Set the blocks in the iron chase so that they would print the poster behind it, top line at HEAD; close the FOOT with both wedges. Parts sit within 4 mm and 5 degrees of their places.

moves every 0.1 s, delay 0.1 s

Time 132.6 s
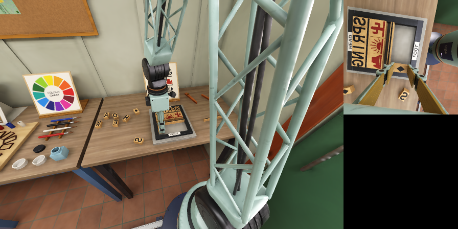C544 R480633361500600500523500403049e514449305 E471543

R499504500
R499503501
hold
R500500500
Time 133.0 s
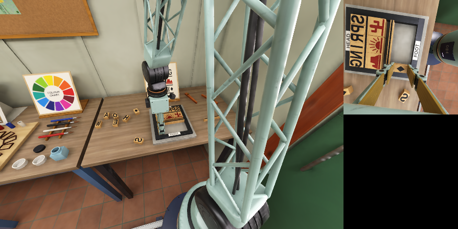C544 R480635361500600500523500403049e512450307 E471543

hold
hold
R500500500500500500513
hold
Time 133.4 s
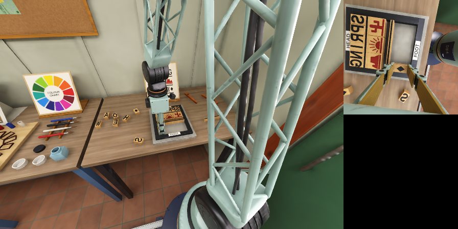C544 R480635361500600500523500403049e512450307 E471543

hold
hold
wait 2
R500497500
R500491500
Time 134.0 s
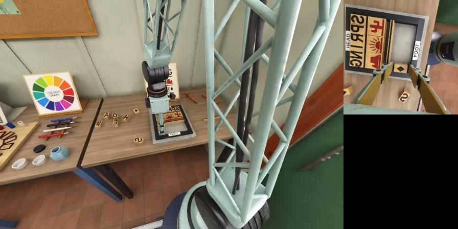C544 R480635361500600500523500403062e512450307 E471543

R493487501
R481487503
R467492505
R455497507
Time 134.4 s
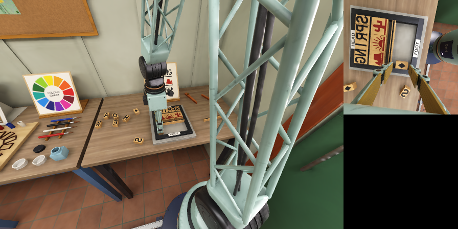C544 R476630362500600500523500403062e513449304 E471543

R449500508
R448501508
R447501508
R447501508
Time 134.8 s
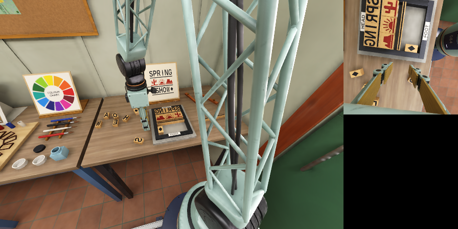C544 R455629365502600500523500403062e501452308 E471543

R447500508
R446500509
R446501508
R447501508
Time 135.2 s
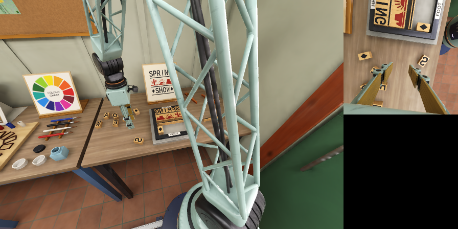C544 R429629369502600500523499403062e484459314 E471543

R447501509500499502500
R446501509
R447502509
R447501509
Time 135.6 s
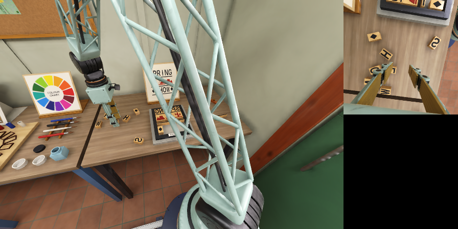C544 R408629371503600500524499403062e474464317 E471543

R449501508
R453501508
R459503507
R467506506
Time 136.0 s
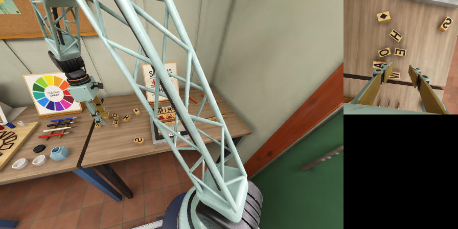C544 R384629375502600499524499403062e458475321 E471543

R478508504
R489511502
R496510501
R499509501
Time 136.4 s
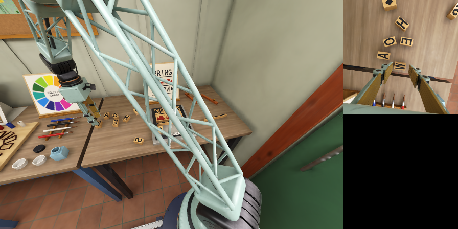C544 R376632376502600499524499403062e453478323 E471543

R500506500
hold
hold
hold
